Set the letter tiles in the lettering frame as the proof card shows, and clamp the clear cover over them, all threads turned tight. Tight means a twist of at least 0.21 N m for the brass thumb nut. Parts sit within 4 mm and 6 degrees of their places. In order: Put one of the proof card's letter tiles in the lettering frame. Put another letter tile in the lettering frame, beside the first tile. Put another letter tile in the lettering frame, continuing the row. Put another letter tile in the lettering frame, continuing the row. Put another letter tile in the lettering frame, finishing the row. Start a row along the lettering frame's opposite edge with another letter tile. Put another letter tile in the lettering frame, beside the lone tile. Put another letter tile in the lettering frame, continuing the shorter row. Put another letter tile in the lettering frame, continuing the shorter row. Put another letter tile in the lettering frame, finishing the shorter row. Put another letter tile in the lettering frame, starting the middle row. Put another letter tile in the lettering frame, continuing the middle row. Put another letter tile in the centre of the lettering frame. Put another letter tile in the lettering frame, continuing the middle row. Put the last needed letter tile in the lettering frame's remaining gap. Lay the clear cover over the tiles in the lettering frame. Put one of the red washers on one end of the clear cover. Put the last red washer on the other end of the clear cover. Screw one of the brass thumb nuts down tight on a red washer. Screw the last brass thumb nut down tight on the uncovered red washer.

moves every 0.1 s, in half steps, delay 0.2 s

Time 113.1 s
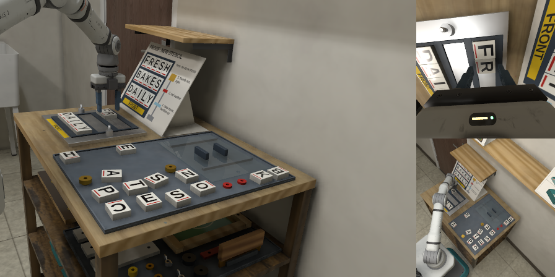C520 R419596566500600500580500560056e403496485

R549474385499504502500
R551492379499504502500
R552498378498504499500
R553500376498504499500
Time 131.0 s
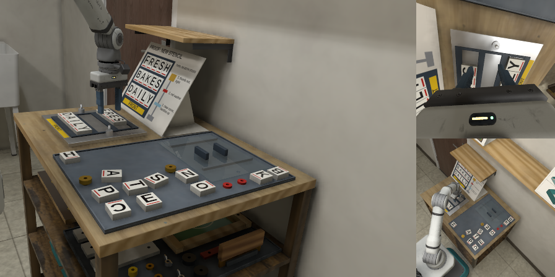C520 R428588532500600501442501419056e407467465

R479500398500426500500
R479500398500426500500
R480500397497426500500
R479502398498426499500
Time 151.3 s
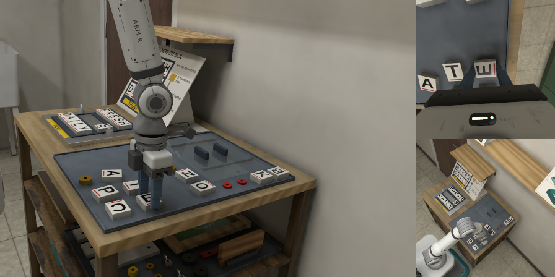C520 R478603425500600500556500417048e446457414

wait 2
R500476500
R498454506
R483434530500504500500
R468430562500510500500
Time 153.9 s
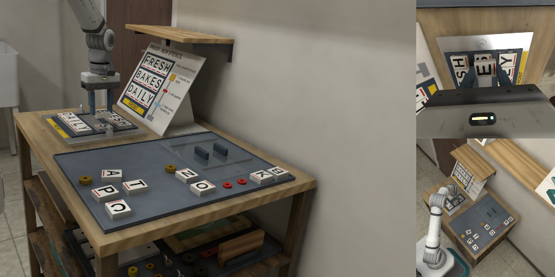C520 R421589533500600500421500438047e404466466

R494524513503500500500
R497518503
hold
hold
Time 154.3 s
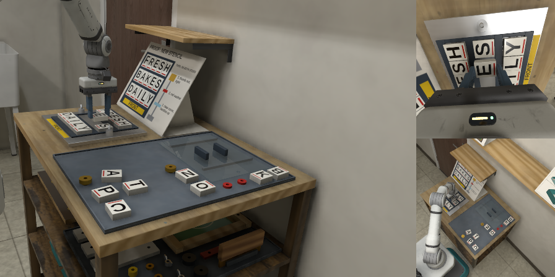C520 R418595540500600500420500440047e402474472

R500500500
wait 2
R500506500
R500514500
R500518500
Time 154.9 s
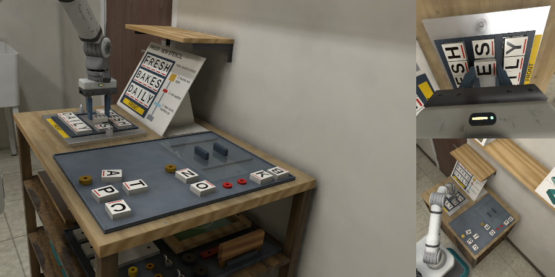C520 R418596540500600500420500440047e402475473

R500518500
R501514498
R501510498
R501506498
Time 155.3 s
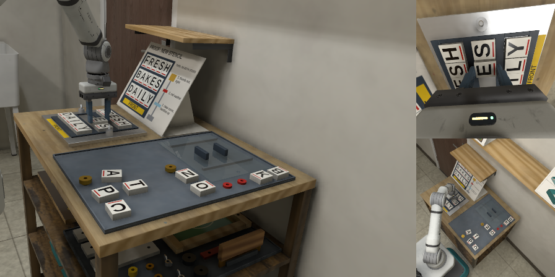C520 R418599540500600500420500440047e403476474

R503504497
hold
R501500498500500500510
R501500498500500500509
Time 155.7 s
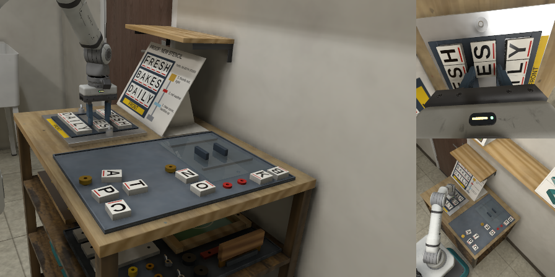C520 R418601540500600500420500440047e403477475

hold
hold
hold
hold
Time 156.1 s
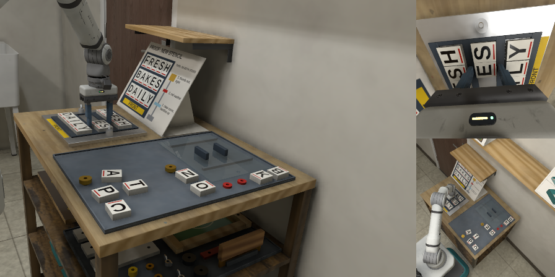C520 R418601540500600500420500440056e403477474

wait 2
R500478500
R507454495500500500495
R535438479
R567440459
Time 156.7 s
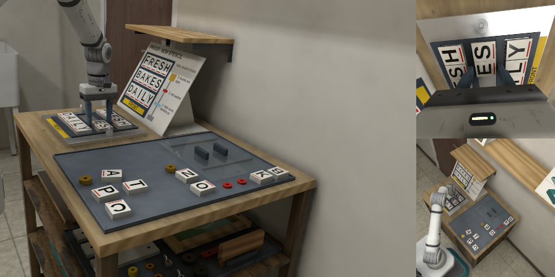C520 R418598540500600500420500440056e403477474

R595456446
R608476436
R614490432
R616496432
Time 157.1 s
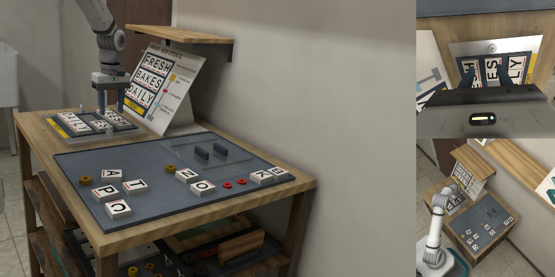C520 R433588531500600501420500440051e408468466

R616500432498498499500
R615500434
R615500434
R614500432
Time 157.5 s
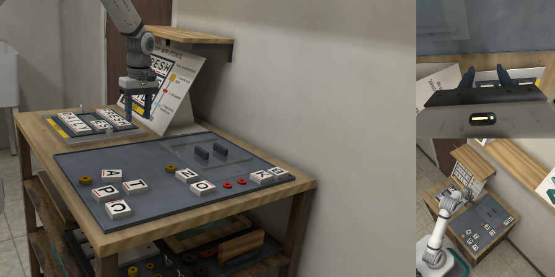C520 R457587518500600500421500439051e421466459

R615500431500498500500
R615500434
R615498434
R614498432
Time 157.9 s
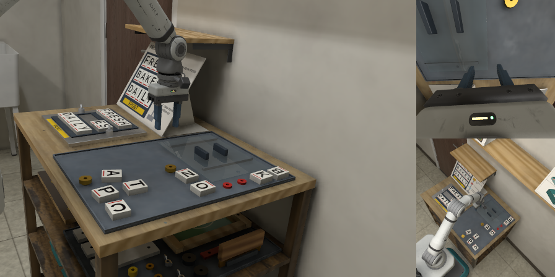C520 R481587504499600500421500438051e433468451

R615500431
R616500432498498499500
R615500434
R615500434
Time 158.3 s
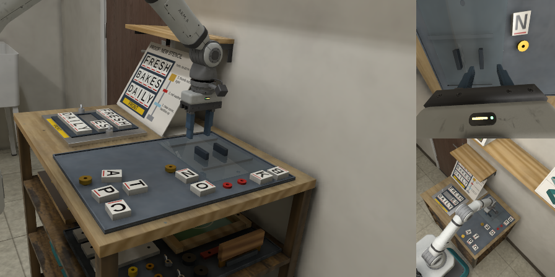C520 R505587491499600500421500438051e445473444

R614502432
R612506434
R602514441
R587524449
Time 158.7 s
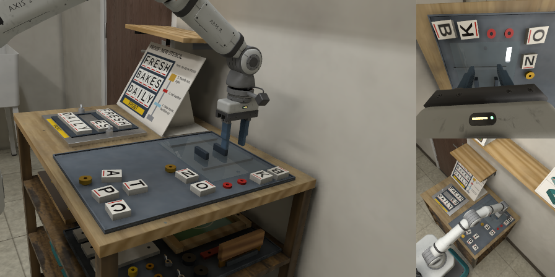C520 R529588477499600500422499437051e458482437

R560528464
R535528479
R515522491
R505518497
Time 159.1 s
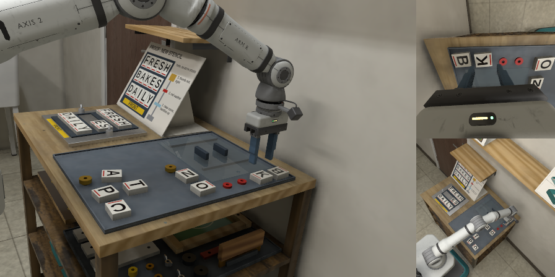C520 R545592468499600500422499437051e468495432

hold
hold
R499500502
hold
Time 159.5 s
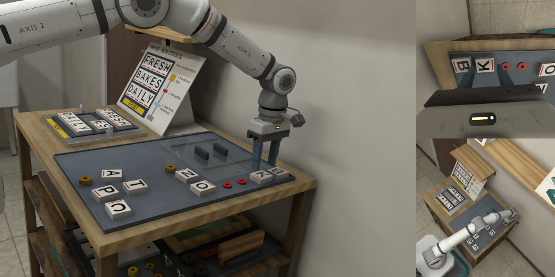C520 R547596467500600500422500437051e469499432

R500500500500498500500
hold
hold
hold
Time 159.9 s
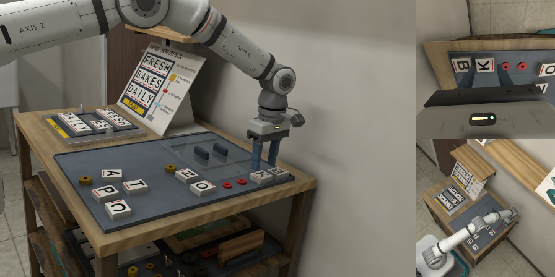C520 R546596468500600500423500437051e469499432

R499514502
R499528504
R499534504
R500528503
R500516500
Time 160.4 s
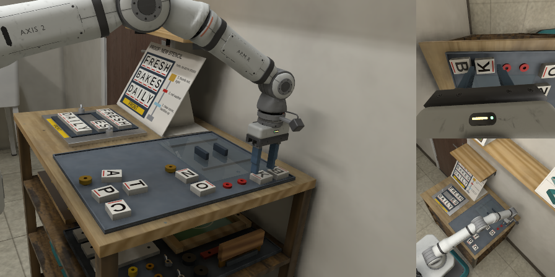C520 R546599468500600500423500437051e470501432

R500510500
hold
hold
R498498499500498500488
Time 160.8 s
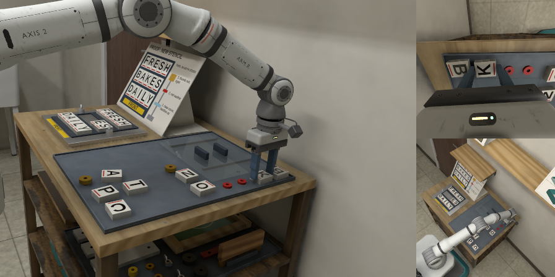C520 R546603468500600500423500437051e471503433

hold
hold
R500500500
hold
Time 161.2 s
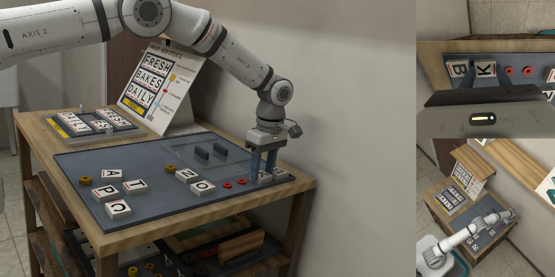C520 R546603468500600500423500436047e471503433

hold
R499476502
R493450505
R465428521
R431430542
R403448560500502500500
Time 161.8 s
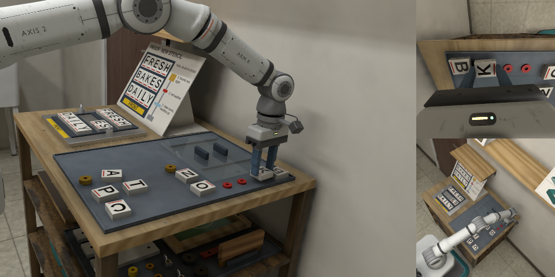C520 R546598469500600500423500436047e470500432

R386472568
R381490571
R380496573
R379498574
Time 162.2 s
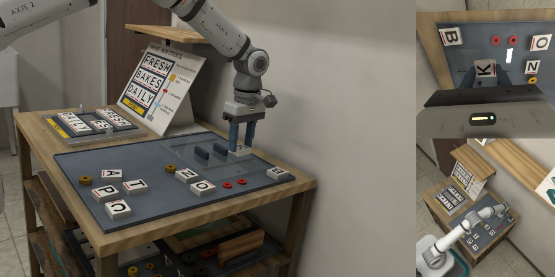C520 R528588479500600500422500437047e458483437

R379498574
R380500573500502500500
R381500574
R381500574
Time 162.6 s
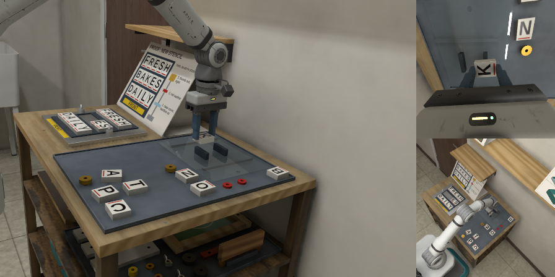C520 R503587494500600500422500437047e446473445

R380498573
R380498573
R380500573502502501500
R380500573
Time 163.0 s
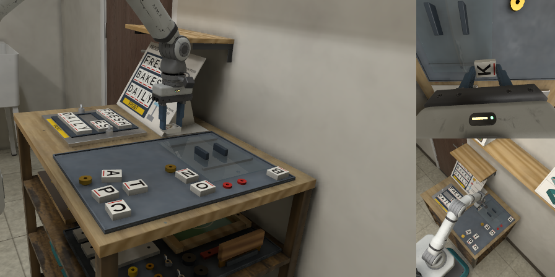C520 R478587509501600500422500438047e433469453

R381498574
R381498574
R380500573
R380502573500502500500
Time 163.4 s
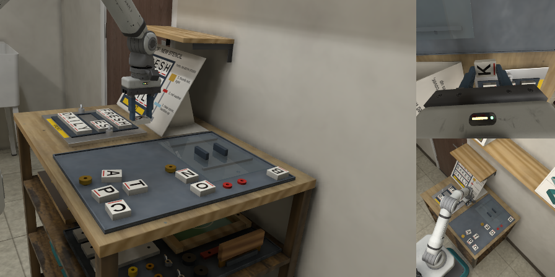C520 R453587523501600500421500438047e420468461

R381504571
R389512567
R403522560
R431530542
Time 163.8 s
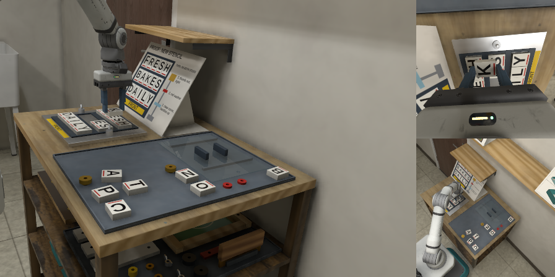C520 R428588538501600500421500439047e407471469

R460530524
R484524510
R495518503502500501500
R497510500
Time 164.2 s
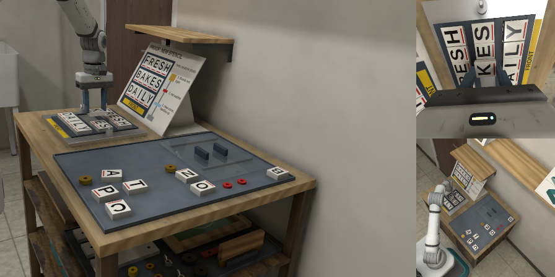C520 R413593547501600500421500439047e399477475

hold
R500498500
hold
hold
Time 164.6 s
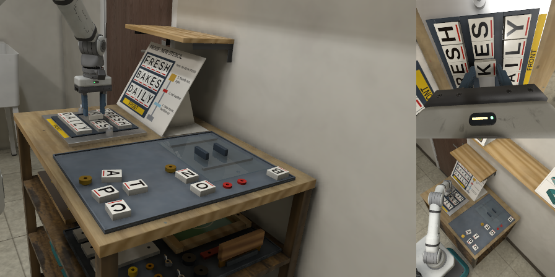C520 R412596547500600500421500439047e399478476

R500506500
R500514500
R499518502
R500518500
R500514500
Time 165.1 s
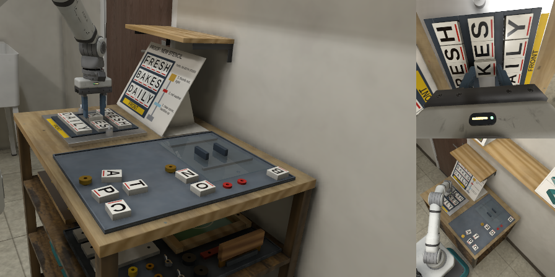C520 R412598548500600500421500439047e399479477

R501510498
R501506498
R503504497
R503502497
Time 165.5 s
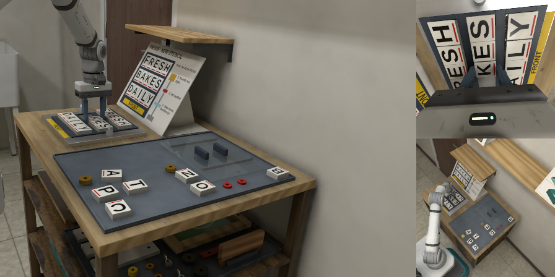C520 R412600548500600500421500439047e399481478

R501500498499500502510
R501500498499500502509
R501500498
hold
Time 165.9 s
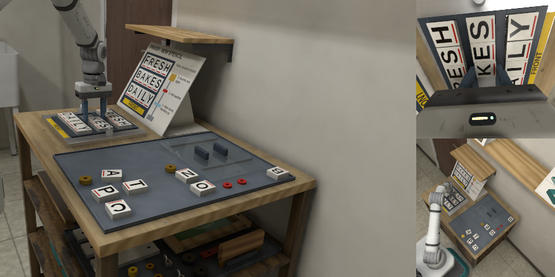C520 R412601547499600500421499439053e400481478

hold
hold
R501478498
R503456493
R513440464501502498500
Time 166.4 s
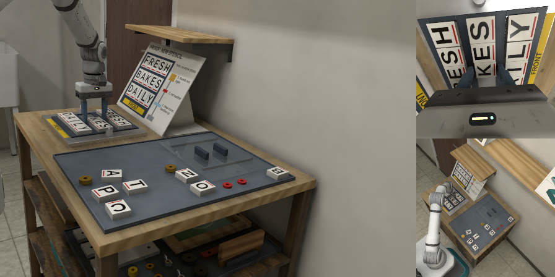C520 R412601547499600500421499439056e400481478

R525442430498504499500
R538456402500508500500
R545476387500514500500
R547492378500518500500
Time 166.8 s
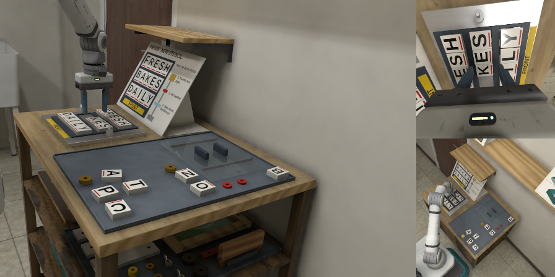C520 R415591540500600500420500440056e400471471

R547496378497518500500
R547500378497518500500
R548500380498520499500
R548500380500520500500
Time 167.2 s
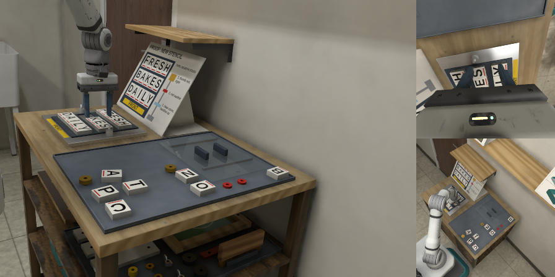C520 R425587517500600500414500449056e405459458

R547498378500520500500
R547500378498518499500
R547500378498518499500
R548504380497518500500
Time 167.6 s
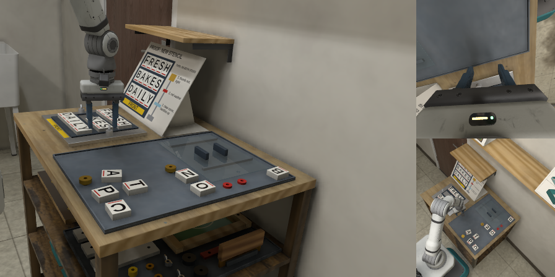C520 R435587492500600501407500462056e411451445

R547508381500518500500
R543516393498512499500
R536524411498506499500
R525530440
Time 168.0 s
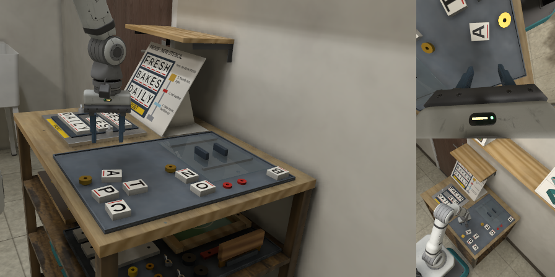C520 R445588467500600501403500474056e417447433

R515530466
R507522485
R502516494
R501510498500502500500
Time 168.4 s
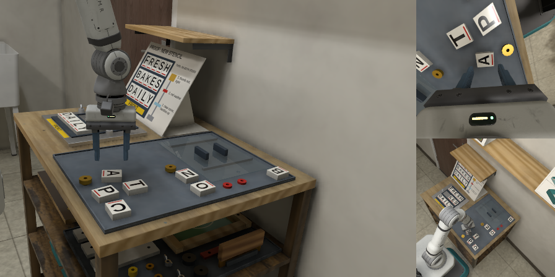C520 R450593453500600500403500477056e424448429

hold
hold
hold
hold
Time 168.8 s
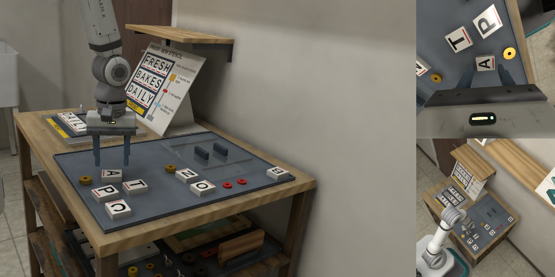C520 R451596453500600500402500478056e426450431

R500512497
R501526496
R501532496
R501528498
R498518499
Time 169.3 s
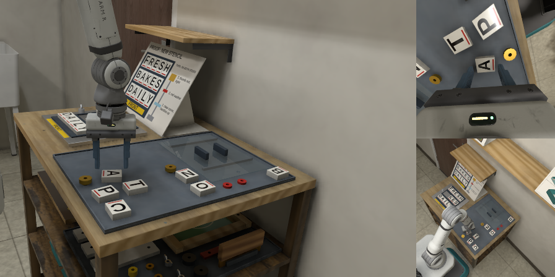C520 R451598452500600500402500478056e428452432

R500510500
hold
hold
R500500500500500500483
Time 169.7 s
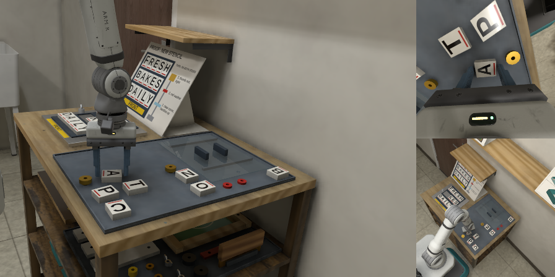C520 R451603452500600500402500478056e431454434

hold
hold
hold
hold
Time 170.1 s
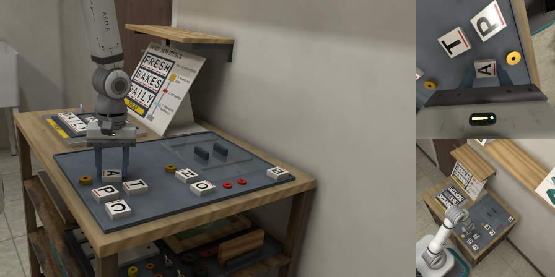C520 R451603452500600500402500478048e431455434

hold
R499474502
R495448509
R483430537500498500500
R467432573500496500500
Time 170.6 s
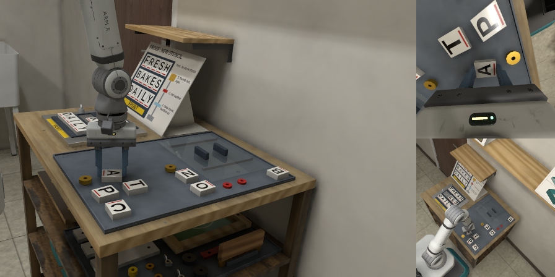C520 R451601452500600500402500478047e430454434

R456452606500490500500
R449474624500486500500
R447490629499484502500
R445498633502482501500
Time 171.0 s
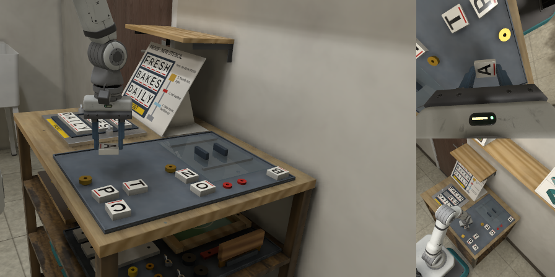C520 R445588465501600500403501475047e417447433

R443500631502482501500
R444502630502482501500
R446502631502482501500
R446502631502482501500
